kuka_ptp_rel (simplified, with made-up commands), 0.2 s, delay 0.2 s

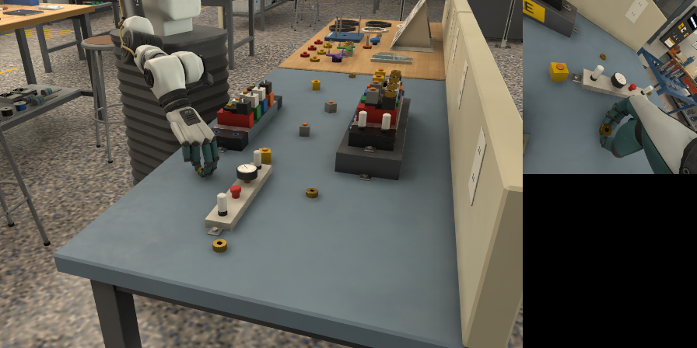R joints 45 27 52 24 -62 -7, 622 -493 16, 0 0 -100, 99 -17 0, 17, tips 16 30 124, 24 63 125, 6 61 126, -10 41 63, -21 39 57. Torso joints 355. Base. Camera 1312 -1134 479, -56 69 -46, 78 63 -1

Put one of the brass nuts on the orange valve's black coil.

PTP_REL {A1 -0.51, A2 0.70, A3 5.63, A4 1.50, A5 -5.10, A6 -0.51}
GRIP(2.0)
SET_ring({ring_x 0.1, ring_y -0.1, ring_z -1.6})
SET_little({little_x -0.4, little_y 0.0, little_z -1.6})
